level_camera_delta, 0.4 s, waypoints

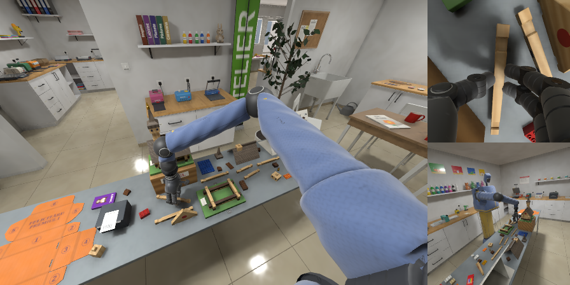R -208 736 449, 0 100 -4, -15 -4 -99, 10, tips 0 -16 175, 15 16 177, -15 16 177. Base. Camera 778, 0 61 79, 100 0 0

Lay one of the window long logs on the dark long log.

R532450510500492500490t500525488i500479491m500479491 B500500500
